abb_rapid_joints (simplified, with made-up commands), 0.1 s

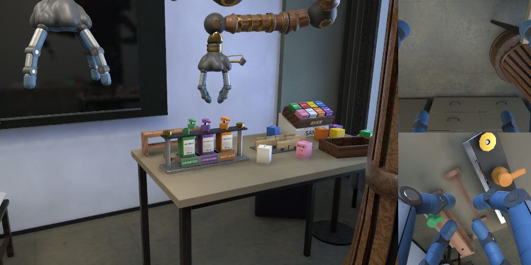R joints 77 54 -106 108 52 -88 -33, 553 -361 235, 0 1 -100, 35 94 1, 42, tips 0 -32 177, 30 0 177, 0 30 177, -30 0 177. L joints -50 57 86 104 -58 -100 48, 651 265 359, 0 0 -100, 13 -99 0, 195, tips 0 110 179, 110 0 179, 0 -110 179, -110 0 179. Torso joints 652. Base. Camera -4 834 418, 45 -86 -24, -89 -46 0
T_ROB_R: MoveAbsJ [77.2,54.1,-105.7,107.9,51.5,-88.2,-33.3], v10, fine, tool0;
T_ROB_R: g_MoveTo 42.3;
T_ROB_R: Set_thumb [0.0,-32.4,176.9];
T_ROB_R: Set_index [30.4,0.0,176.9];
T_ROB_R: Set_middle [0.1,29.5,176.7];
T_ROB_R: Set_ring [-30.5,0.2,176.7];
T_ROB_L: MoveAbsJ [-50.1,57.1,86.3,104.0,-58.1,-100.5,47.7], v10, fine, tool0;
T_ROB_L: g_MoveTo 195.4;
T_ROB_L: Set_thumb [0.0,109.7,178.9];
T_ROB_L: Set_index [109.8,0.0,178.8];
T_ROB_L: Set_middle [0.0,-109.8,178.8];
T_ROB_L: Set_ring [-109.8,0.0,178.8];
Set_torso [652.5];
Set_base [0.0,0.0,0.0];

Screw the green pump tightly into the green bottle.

T_ROB_R: MoveAbsJ [71.5,56.5,-102.2,100.3,54.5,-85.4,-43.4], v400, fine, tool0;
T_ROB_R: g_MoveTo 33.4;
T_ROB_R: Set_thumb [0.0,-27.0,176.2];
T_ROB_R: Set_index [22.2,0.0,174.7];
T_ROB_R: Set_middle [0.1,21.5,174.6];
T_ROB_R: Set_ring [-22.9,0.2,174.6];
T_ROB_L: MoveAbsJ [-50.2,57.1,86.3,104.1,-58.1,-100.6,47.6], v10, fine, tool0;
Set_base [0.2,0.1,0.0];
